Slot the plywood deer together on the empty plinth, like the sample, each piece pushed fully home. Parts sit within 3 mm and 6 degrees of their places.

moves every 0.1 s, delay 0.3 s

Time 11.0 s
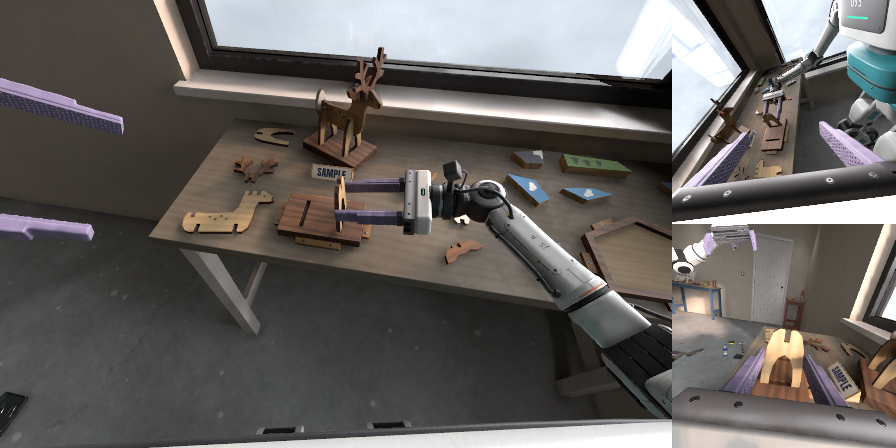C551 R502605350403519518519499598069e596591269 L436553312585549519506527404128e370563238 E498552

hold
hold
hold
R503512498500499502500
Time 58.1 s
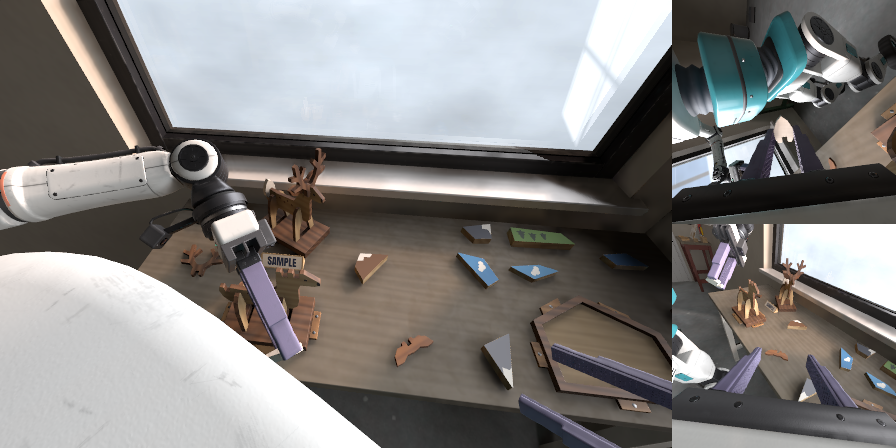C546 R565598280445553565576500565083e613563161 L485591284546555431464583542033e385552303 E535546

L476501522472476512500
L475504524471476511500
L474507526471476511500
L473509528472475510500e497512469
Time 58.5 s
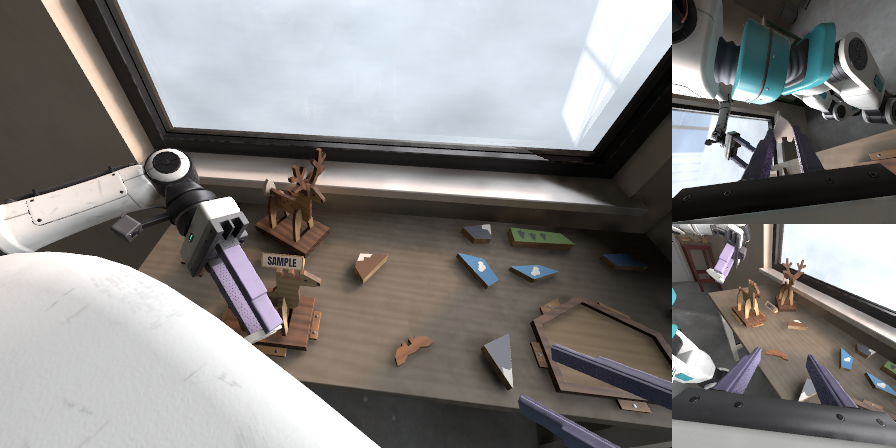C546 R565598280445553565576500565083e613563161 L477590291559540430443582499033e381561290 E535546

L474510529472474509500e502520465
L475511529472473508500e504518468
L476513531473473508500e505516471
L478515531473474508500e509519474
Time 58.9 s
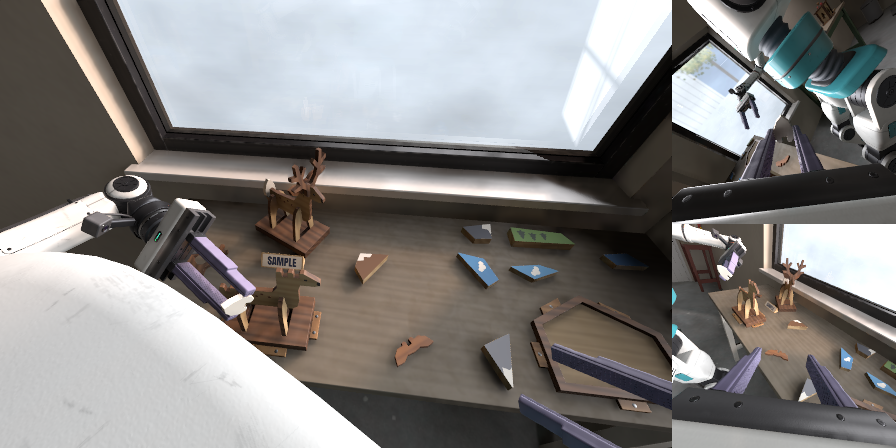C546 R565598280445553565576500565083e613563161 L465593303580522444444560444033e378566276 E535546

L480516528475476507500e508514478
L484518522478479505500e507511481
L489519515483484504500e507510484
L495517509489490503500e505507491
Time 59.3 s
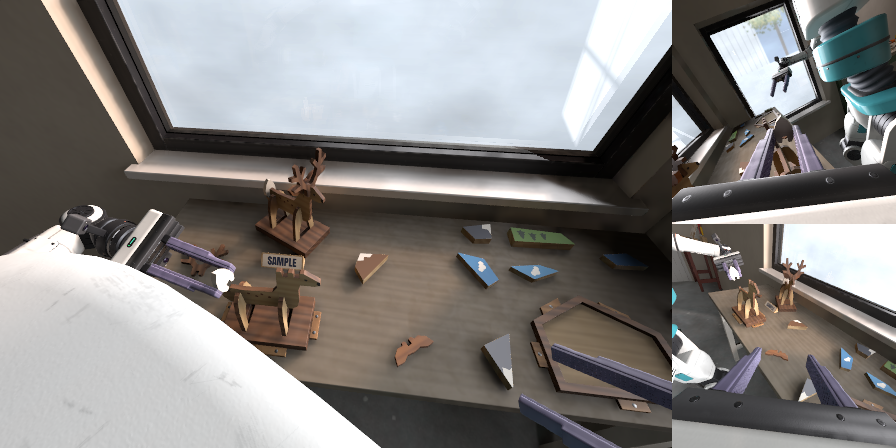C546 R565598280445553565576500565083e613563161 L454599316595514472469523408033e381574263 E535546

L498513504
L500509501
hold
hold
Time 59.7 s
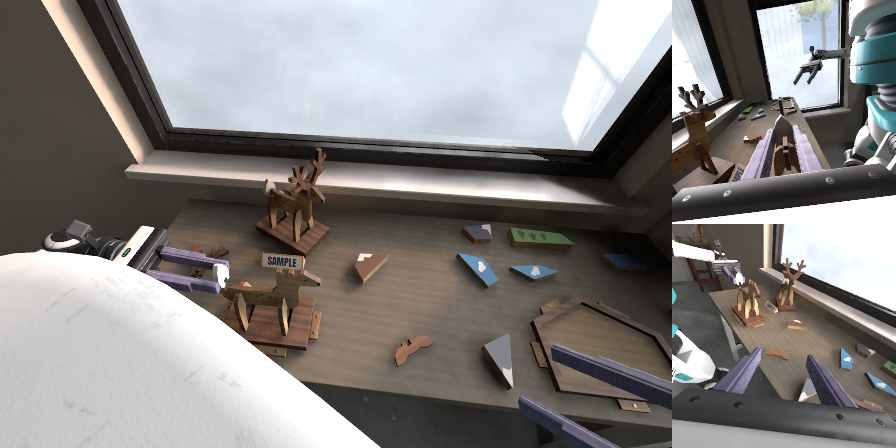C546 R565598280445553565576500565083e613563162 L450606321598515489488501401033e384578256 E535546

hold
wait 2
L501503499
L501505499499500501500
L500506500
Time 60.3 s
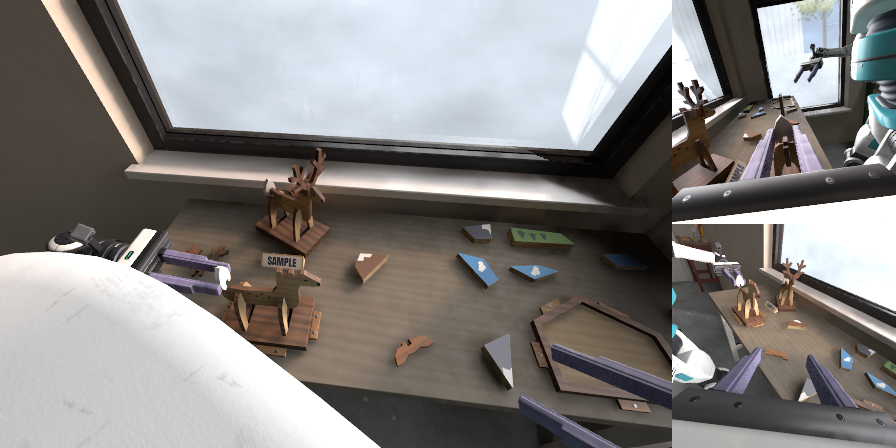C546 R565598280445553565576500565083e613563161 L450608322598515489489500401033e384579256 E535546

L500506500
L500506500500500501500
L500506499500500502500
L500507499
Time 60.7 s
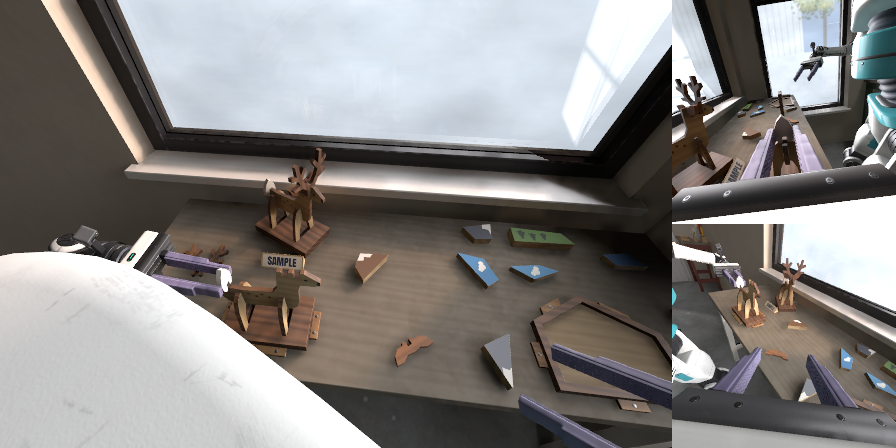C546 R565598280445553565576500565083e613563161 L450610322598516489489499401033e384579257 E535546

L500510499
L500511499
L500510499
L500510500
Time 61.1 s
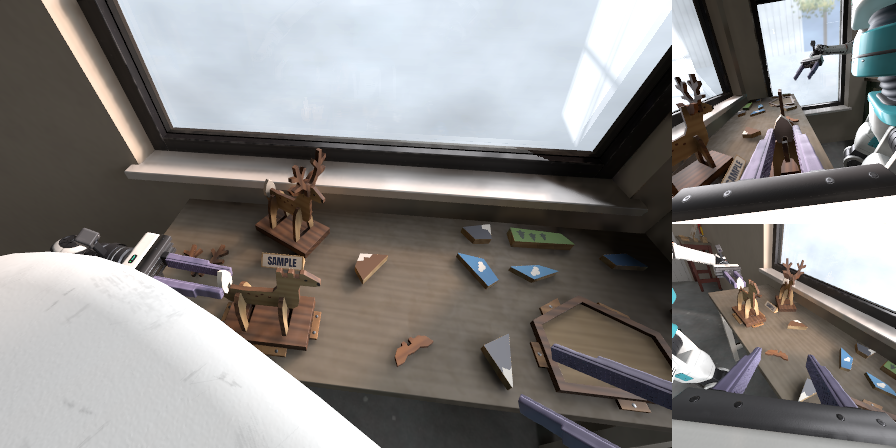C546 R565598280445553565576500565083e612563162 L450611322598516489489500401033e384579257 E535546

L500510500
L500509500
L500509499499500503500
hold
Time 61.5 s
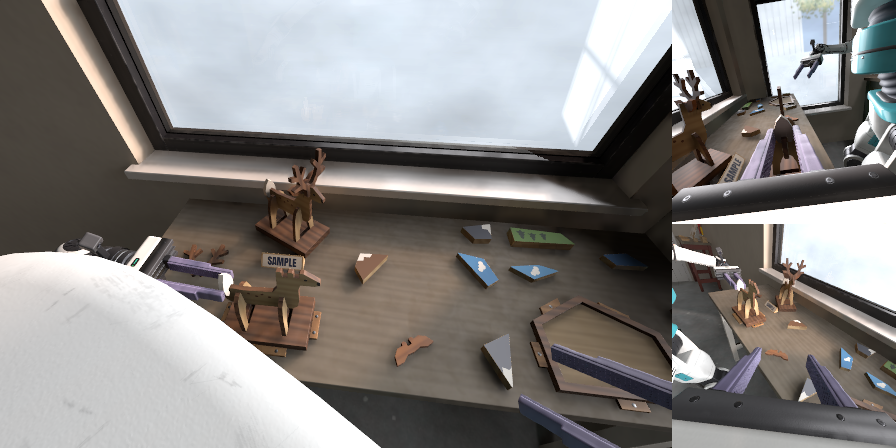C546 R565598280445553565576500565083e612563162 L450613322598515489489500401033e385580258 E535546

L500508499
hold
L499510499
L499512499
L499514499499500504500
L499515498
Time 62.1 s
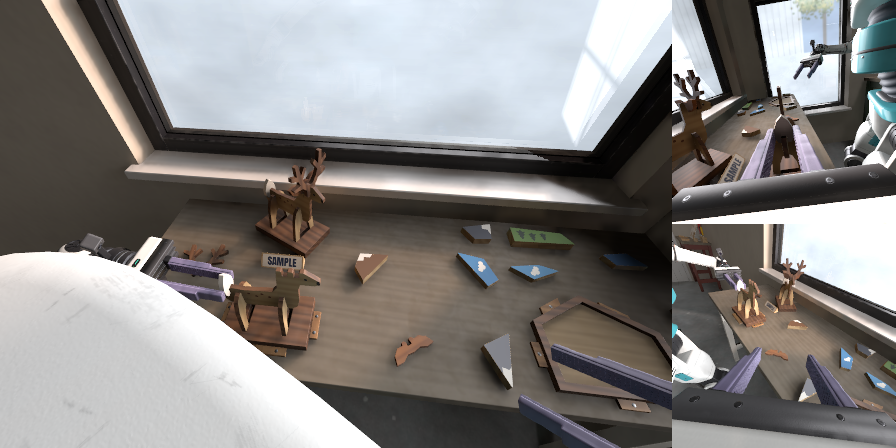C546 R565598280445553565576500565083e612563162 L450613322598515489489500401033e385581258 E535546

L500512498
L499510498499500503500
L499510498
L500509498
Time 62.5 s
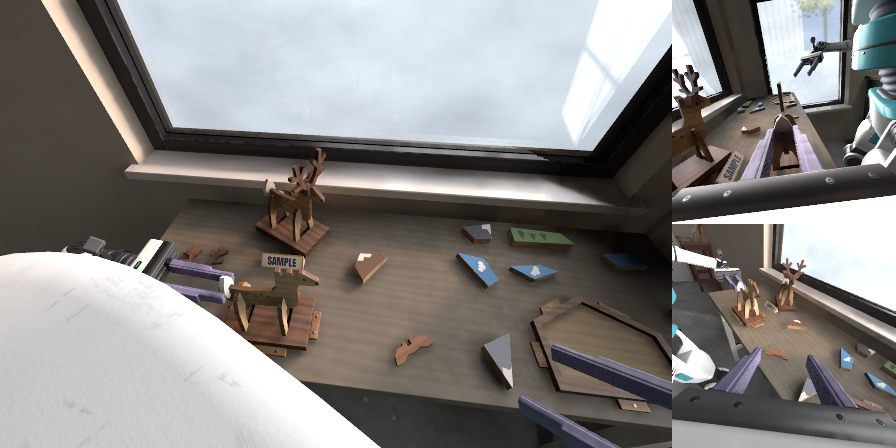C546 R565598280445553565576500565083e612563162 L450616322598516489489500401033e385581258 E535546

L500506499500501503500
L500504499500501502500
L500503499
L500503499500500501500
hold
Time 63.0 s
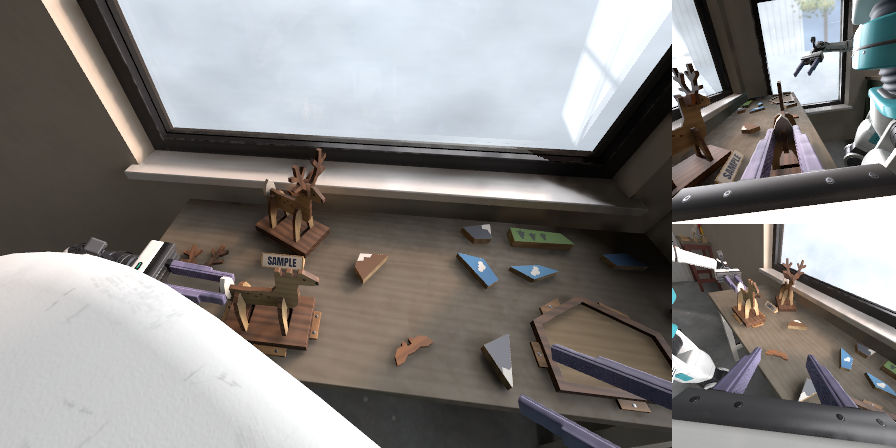C546 R565598280445553565576500565083e612563162 L450616322598516489489499401033e386581258 E535546

hold
L500502499500500501515
L500501499
hold
L500501499500501500500
hold
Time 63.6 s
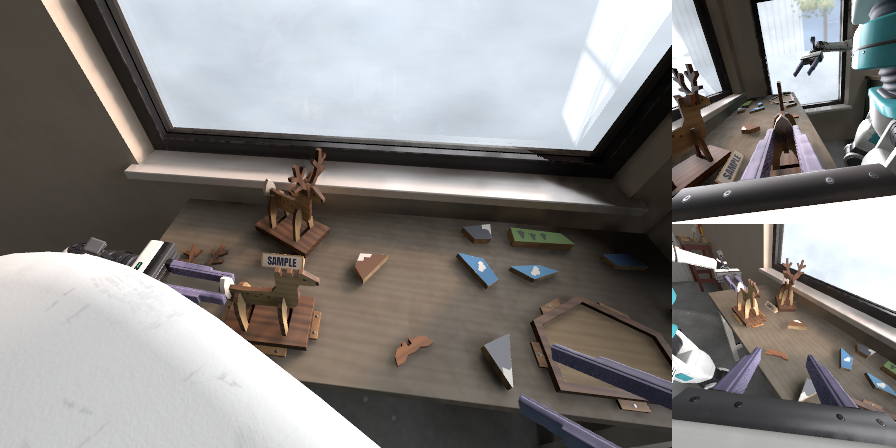C546 R565598280445553565576500565083e613563161 L450616322598516489489500401033e386581258 E535546

hold
hold
hold
hold
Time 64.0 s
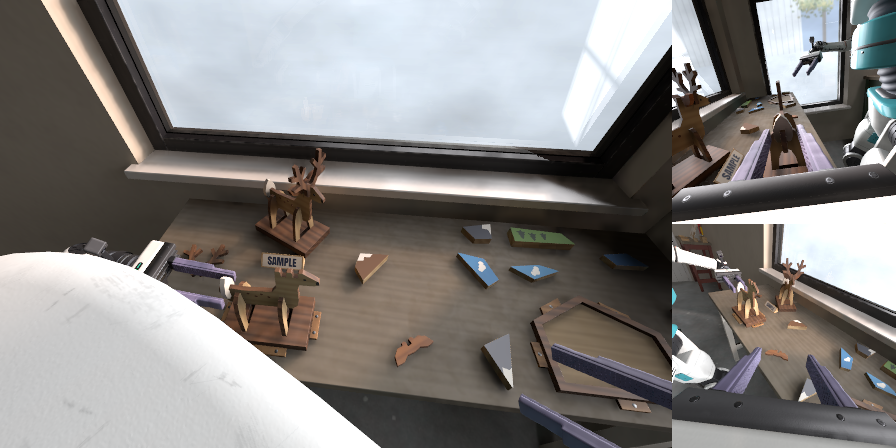C546 R565598280445553565576500565083e613563161 L450616321598516488488499401048e386581258 E535546

R496507504499501500525 L491498502
R490514509498501500500 L481495503500500501500
R484522515497502499500 L477485507500502505500
R480529519496503498500 L480473511500504510500
R476535523495505498500 L495460516501507513500
R473539526494506497500 L510452519502510515500e489477531
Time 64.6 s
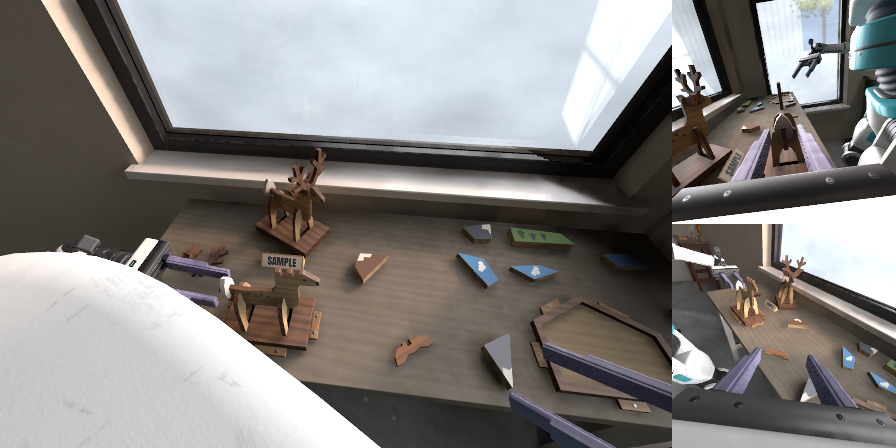C546 R563601281445554564577501564083e612566164 L446615322598516489488499401048e385580259 E535546

R472539525495506496500 L518453521503510514500e494480537
R474536522496506495500 L519457520504509512500e497479538
R479529517497506495500 L517465516504507510500e499479534
R485522514498505496500 L514474512504505508500e500482526
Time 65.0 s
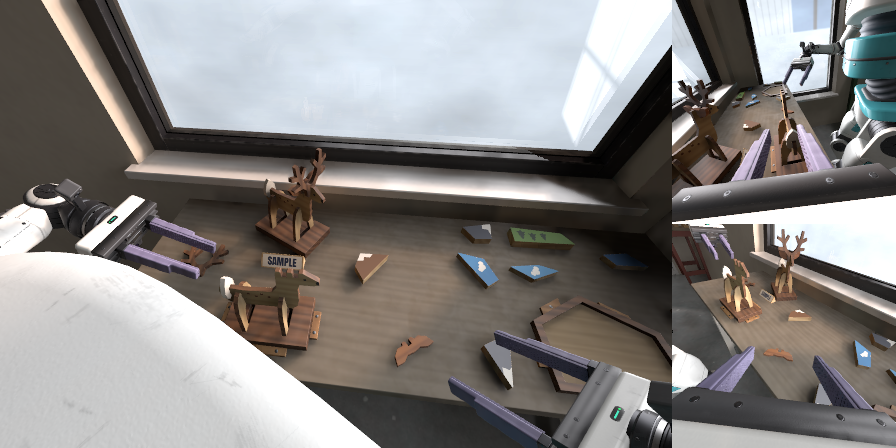C546 R553616291451560563581504559108e607582177 L443599329591535479478498402048e378569268 E535546

R490514509499503497500 L510483508503503504500
R494509504499502498500 L506490505502502502500
R498504502
L501499500
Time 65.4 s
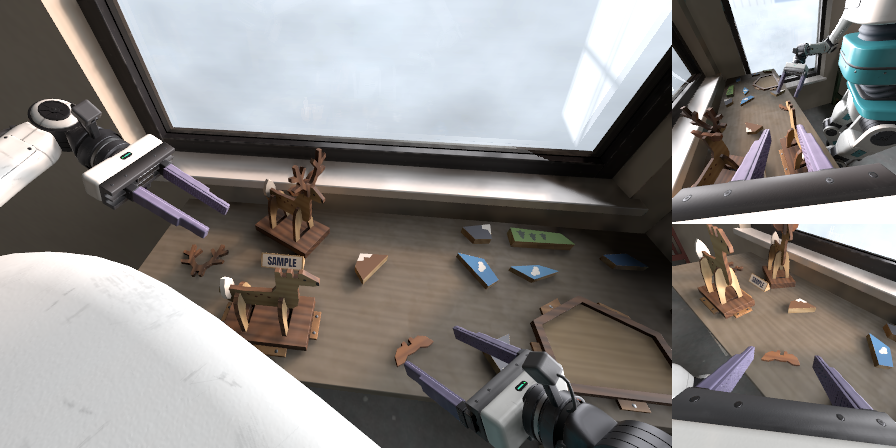C546 R543629300460566564585501552108e597594187 L450583336581551472468499405048e378560283 E535546

hold
L500500500
hold
hold
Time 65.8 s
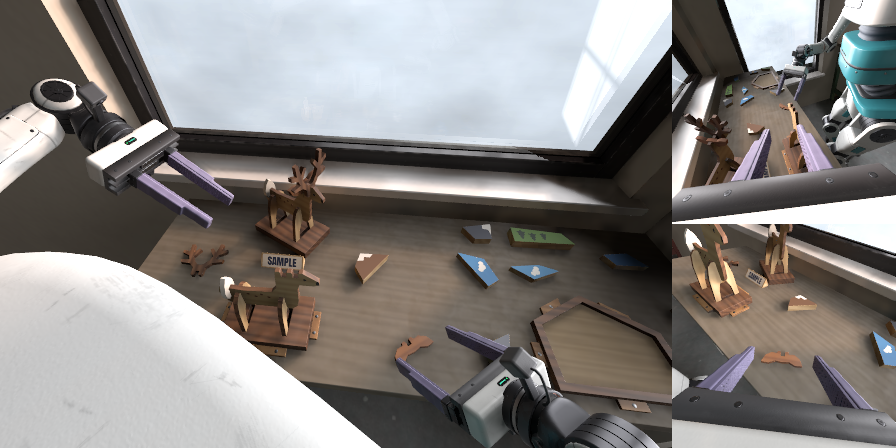C546 R541631301463567564586500550108e595596189 L452580337580553471466500406048e378558286 E535546

R499506502
R498514504
R496519505
R496521505
R496519505
R498514504
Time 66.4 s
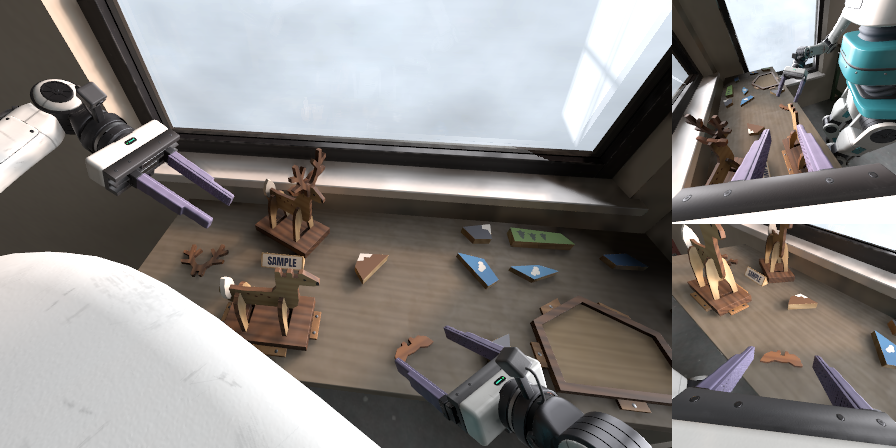C546 R541634302463567564586500550108e594597189 L452580337580553471466500406048e378558285 E535546

R499509502
R499505501
hold
R500501500
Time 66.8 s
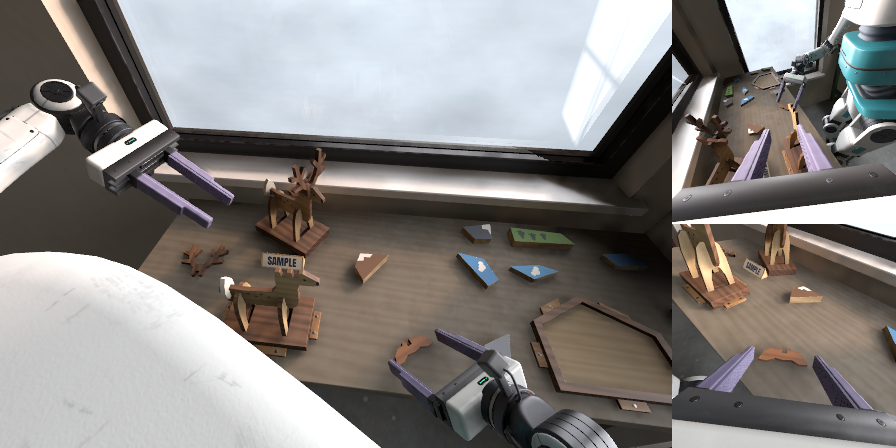C546 R539641304462567564586500550108e591599190 L452580337580553471466500406048e378558285 E535546

hold
hold
R500500500501500500473
hold
R500500500500500500500
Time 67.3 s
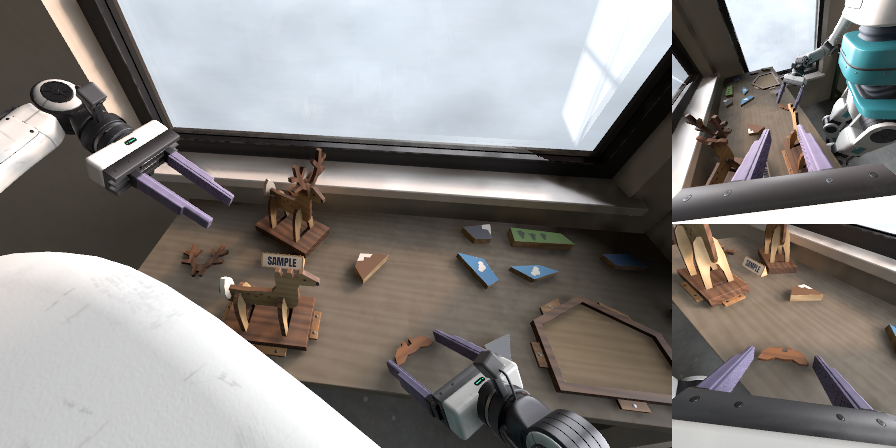C546 R539644304463567564586500550108e590600190 L452580337580553471466500406048e378558285 E535546

hold
hold
hold
R500490500 L498504491499504501460
